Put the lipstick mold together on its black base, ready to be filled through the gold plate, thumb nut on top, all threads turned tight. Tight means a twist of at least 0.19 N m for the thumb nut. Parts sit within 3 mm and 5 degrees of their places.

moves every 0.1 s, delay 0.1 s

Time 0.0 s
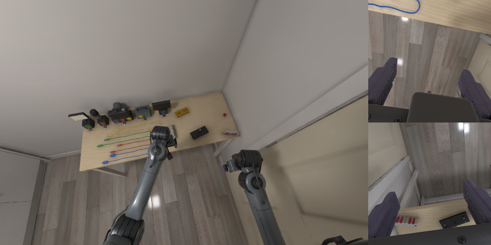C565 R565695275500600500402500479094e578648187 L478703305500600500598500521094e455649218

hold
B500500502
B499499509
B499498518
B498497527
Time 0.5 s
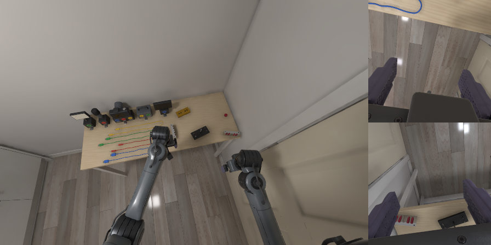C565 R564695276500600500402500479094e578648187 L477703305500600500598500522094e455649218

B498496536
B497496544
B497495551
B496494558
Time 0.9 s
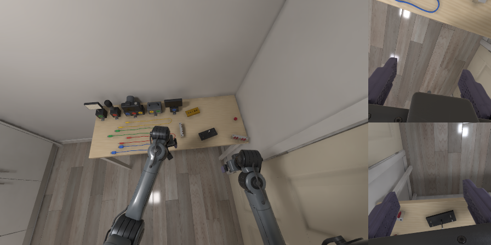C564 R558692280500600500403500476094e575645191 L470700307500600500597500524094e450646220

B496493563
B496493568
B496492573
B495492576
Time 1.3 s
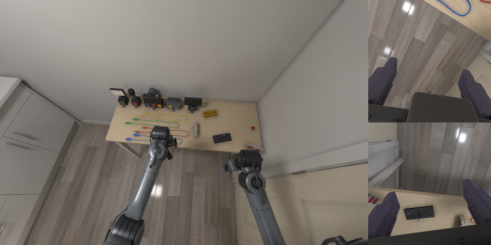C564 R562692277500600500403500478094e578646189 L475700305500600500597500523094e453647217

B495492578
B495492579
B495492579
B495492578
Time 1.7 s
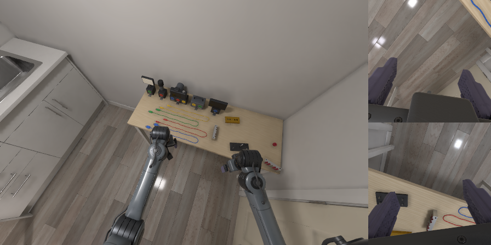C564 R556690283500600500403500475094e573644194 L468699309500600500597500525094e449645223

B495492576
B496492574
B496492570
B496493565
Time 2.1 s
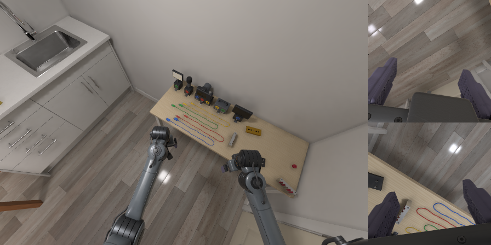C564 R561693281500600500403500475094e579646192 L473701307500600500597500525094e454647220

B496494559
B497495552
B497495545
B497496537
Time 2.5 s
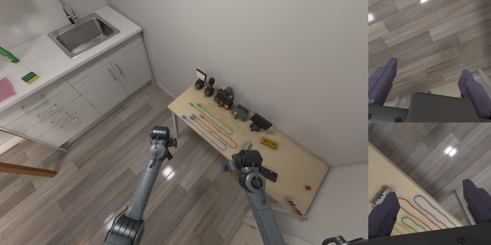C565 R562695275500600500403500477094e578648186 L474703303500600500597500524094e454650215

B498497529
B499498520
B499499512
hold
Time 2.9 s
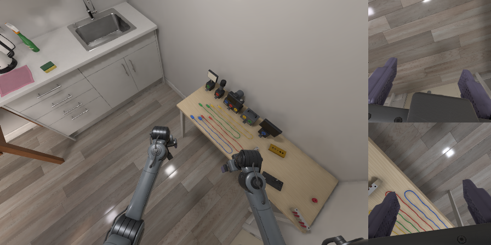C564 R565694276500600500403500478094e580648188 L477702304500600500597500523094e456649217

hold
hold
hold
hold
R503503501500502500500
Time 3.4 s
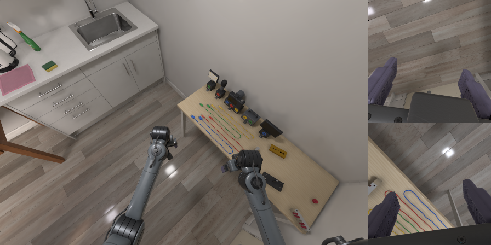C564 R565694276500600500402500478094e580647188 L478702305500600500597500522094e456649217

R508508504500504500460
R519519511500510500460
R532531518500517500460
R544543524500523500500
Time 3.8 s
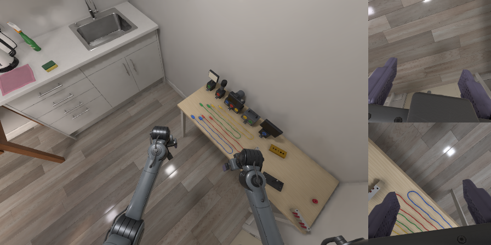C564 R569699278500600500401500486094e577648189 L478702304500600500597500522094e456649217

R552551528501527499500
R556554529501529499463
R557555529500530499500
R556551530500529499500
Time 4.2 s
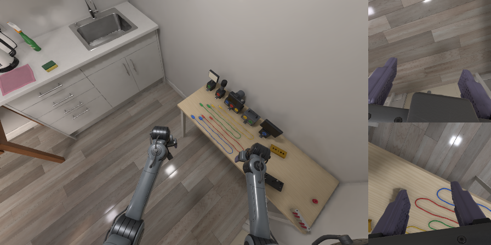C564 R588717288499600500402499519061e565652205 L478702305500600500597500522094e456649217

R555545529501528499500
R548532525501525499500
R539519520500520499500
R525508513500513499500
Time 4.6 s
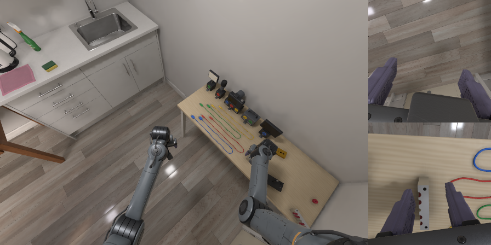C564 R613740302499600500422499562046e568652233 L478702305500600500597500522094e456649217

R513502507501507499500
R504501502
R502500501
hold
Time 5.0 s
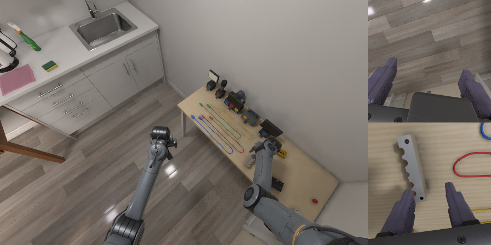C564 R620742306500600500430500572046e572650240 L478702304500600500597500522094e456649217

hold
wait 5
R499500497
R497500493
R494500485
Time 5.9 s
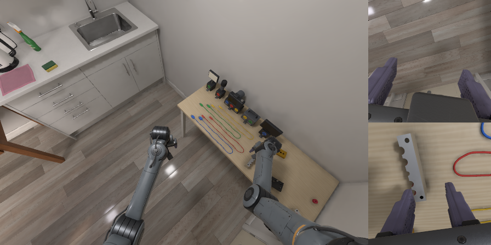C564 R620742305500600500430500572046e572650240 L478702305500600500597500522094e456649217

R491500479499500500500
R490500477
R491500479
R495501486
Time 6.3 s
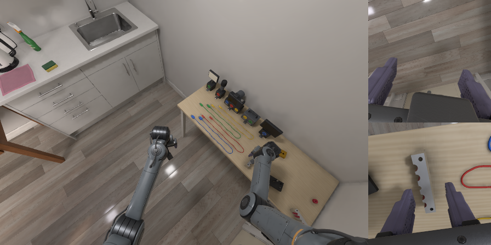C564 R617742297500600499430500572046e568652232 L478702305500600500597500522094e456649217

R498501494
hold
hold
hold
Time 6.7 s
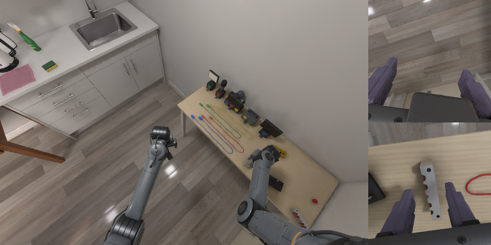C564 R616742293500600499430500572046e565653228 L478702305500600500597500522094e456649217

R499502500
R499505500
R499512500
R500519501
R501522500
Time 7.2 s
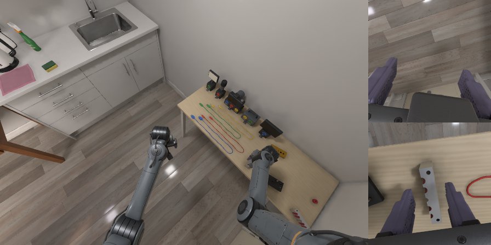C564 R615744293500600499430500572046e566652230 L478702305500600500597500522094e456649217

R501521499
R500514500
R500507500
R500503500
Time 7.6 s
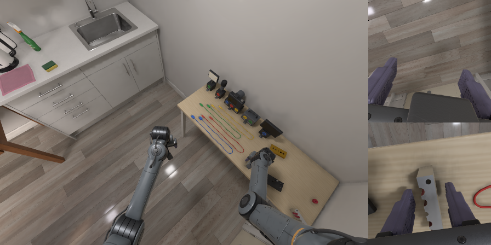C564 R615754293500600499430500572046e568652234 L478702305500600500597500522094e456649217

R500501500
hold
R500500500500500500460
R500500500500500500460
R500500500500500500460
hold
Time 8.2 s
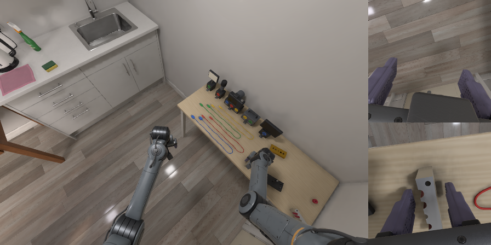C564 R615754293500600499430500572046e568652234 L478702305500600500597500522094e456649217

hold
R500499500500500500465
hold
hold
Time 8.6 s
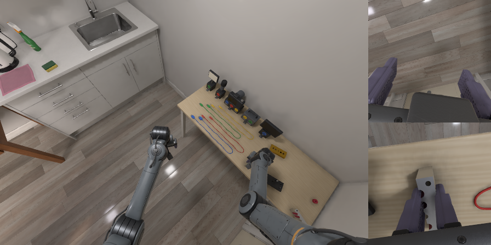C564 R615754293500600499430500572020e568652234 L478702305500600500597500522094e456649217

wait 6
R501499500
hold
hold
hold
R500494500
R500488500
R501481499500502500500
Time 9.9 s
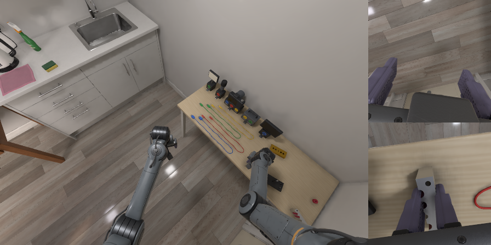C564 R616753293500600499430500572020e568652234 L478702305500600500597500522094e456649217

R504476497500505500500
R511481492500514500500
R519490487500523500500
R528496482500533500500
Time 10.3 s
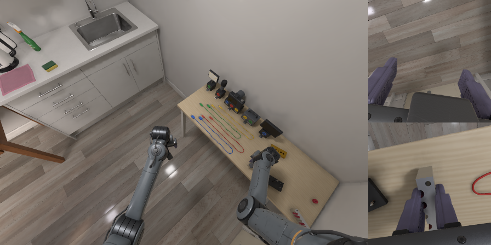C564 R618745291500600499439500579020e565652230 L478702305500600500597500522094e456649217

R533499478500540500500
R536499476500543499500
R536499475500544499500
R535499476500542500500
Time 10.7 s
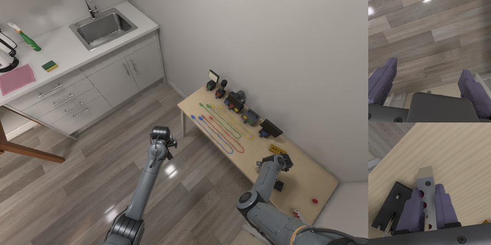C564 R632744282499600500492500600020e567651236 L478702305500600500597500522094e456649217

R531499478500538500500
R524499483500530499500
R516500489500520500500
R509502495500510500500
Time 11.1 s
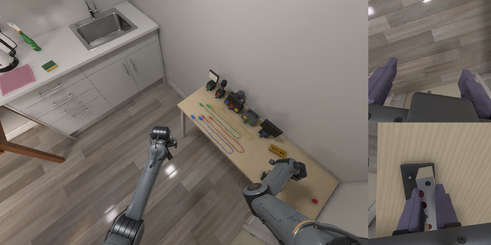C564 R645744273499600501548500588020e573649243 L478702305500600500597500522094e456649217

R504503498
hold
R500500500
hold
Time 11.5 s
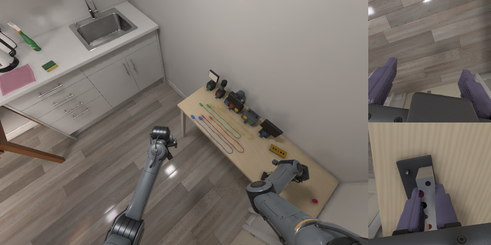C564 R647745271499600501556500583020e575649244 L478702304500600500597500522094e456649217

hold
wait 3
R500500499
R498501498
R497502496
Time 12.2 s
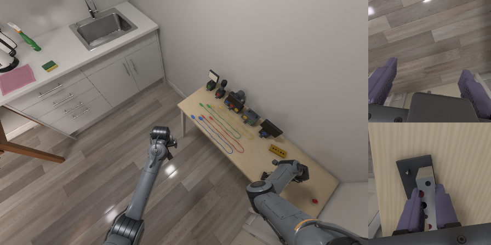C564 R647745271499600501555500583020e575649244 L478702305500600500597500522094e456649217

R497502496
R497502496
R498503497499501499500
R499504499
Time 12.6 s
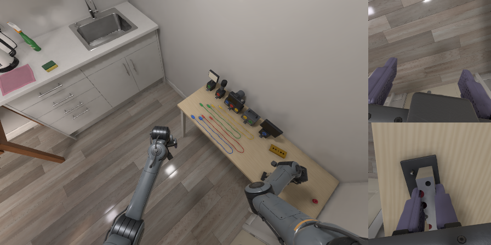C564 R646747269500600500555500583020e574649243 L478702305500600500597500522094e456649217

R500504500500500500500
R501503500
R501504500
R500504501
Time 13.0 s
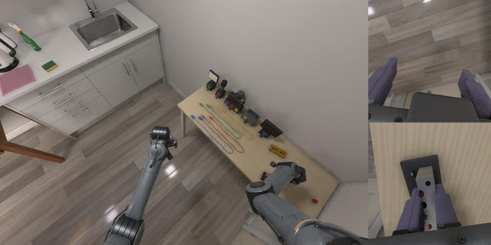C564 R646749269500600500556500583020e574649244 L478702305500600500597500522094e456649217

R500504500
R500504500
R500504500
R500503500
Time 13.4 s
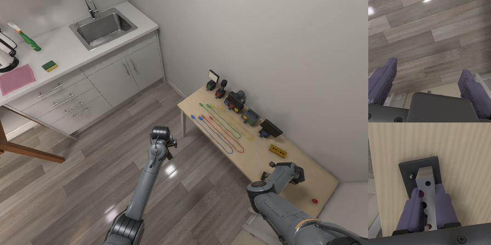C564 R645751269500600500556500583020e575649244 L478702305500600500597500522094e456649217

R501502500
hold
R500499500
hold
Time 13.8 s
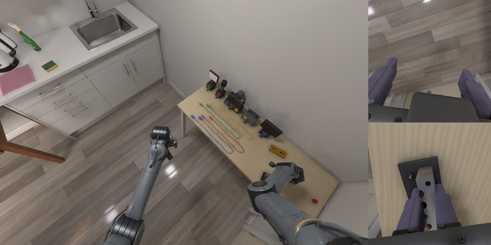C564 R646751269500600500556500583020e576649244 L478702305500600500597500522094e456649217

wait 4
R500500500500500500510
R500500500500500500509
hold
hold
hold
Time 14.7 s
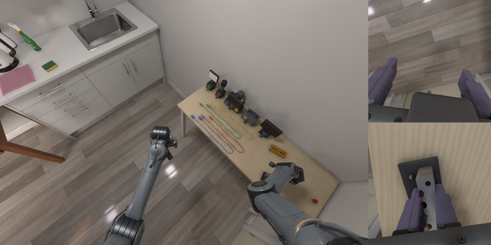C564 R646751269500600500556500583025e576649244 L478702305500600500597500522094e456649217

hold
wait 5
R500501500
hold
R500500500
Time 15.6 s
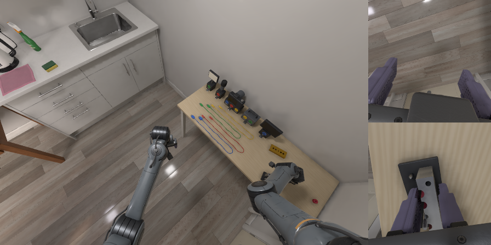C564 R645751269500600500556500583029e576649244 L478702305500600500597500522094e456649217

hold
hold
R500497500
R500492500
R500482500
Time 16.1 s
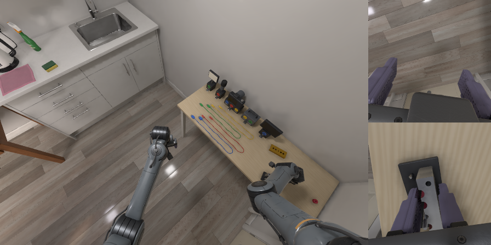C564 R645751269500600500556500583029e576649244 L478702305500600500597500522094e456649217

R500472499
R500472499
R501478497500501500517
R506487489500504500500
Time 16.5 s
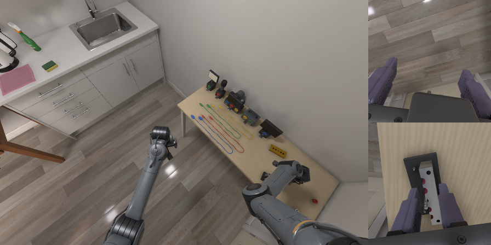C564 R646741269500600500556500583029e571650241 L478702305500600500597500522094e456649217

R512496478500507500500
R518500464500511500500
R523500454500514500500
R526500448500516500500
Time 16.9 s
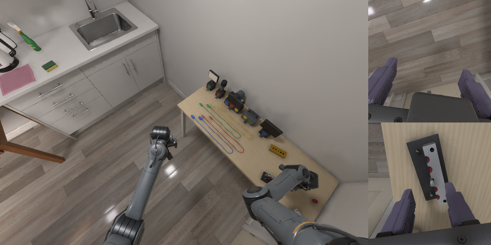C564 R650738259500600500564499577046e572651239 L478702305500600500597500522094e456649217

R527500447499517500500
R527499446499517500500
R527499446500517500500
R524500452500515500500
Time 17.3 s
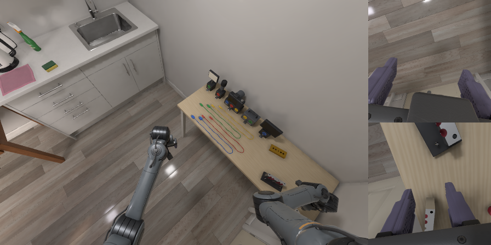C564 R661738239500600500580500560046e581651236 L478702305500600500597500522094e456649217

R520500461500512500500
R514500474500508500500
R508500485499505500500
R502503494
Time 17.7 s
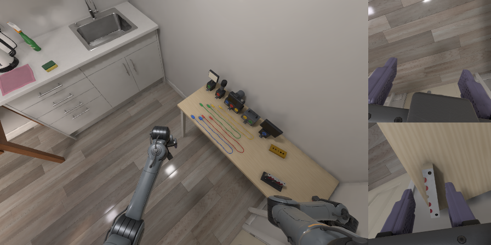C564 R671737219500600500591500541046e591649232 L478702304500600500597500522094e456649217

R500507499
R500510500
R500511500
R500507500
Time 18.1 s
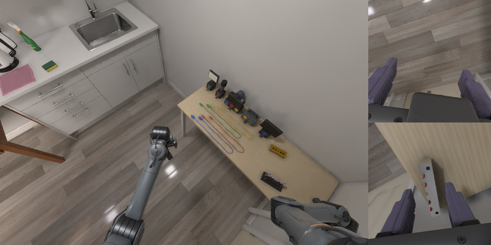C564 R672740217500600500592500539046e594649232 L478702305500600500597500522094e456649217

hold
hold
R499503500
R499508500
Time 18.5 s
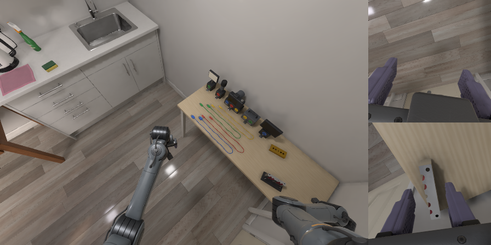C564 R672742217500600500592500540046e594648232 L478702305500600500597500522094e456649217

R500515500
R500519500
R500516500
R500510500
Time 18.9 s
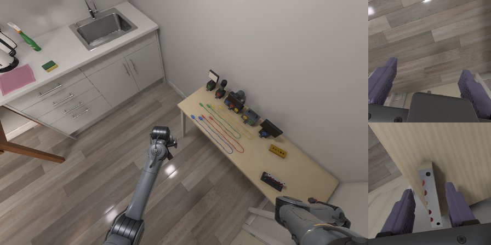C564 R672748217500600500592500540046e597648232 L478702305500600500597500522094e456649217

hold
hold
R500500500501500500477
hold
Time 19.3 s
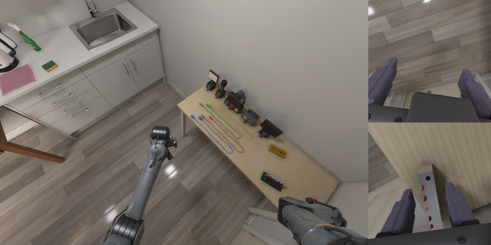C564 R672751217500600500592500540046e599647231 L478702305500600500597500522094e456649217

hold
hold
hold
hold
